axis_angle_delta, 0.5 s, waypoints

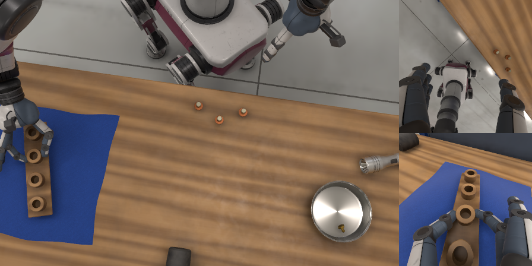R 265 -732 887, 72 -32 -61, -32 -94 11, 29, tips 0 -25 144, 23 84 143, 0 22 146, -23 84 143. L 451 -90 1065, 0 0 -100, 0 -100 0, 126, tips 0 76 145, 23 -74 147, 0 -74 147, -23 -74 147. Camera 652 -510 1918, -17 14 -98, 60 80 1

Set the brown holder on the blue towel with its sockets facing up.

right position: 0.0 0.0 -2.0; rotation: 0.18 0.94 -0.30 0.2; gripper: 1.5; thumb: 0.0 2.5 -1.0; index: 0.0 -0.2 0.1; middle: 0.0 -3.8 -1.9; ring: 0.0 -0.6 0.2
left position: 0.0 0.1 0.0
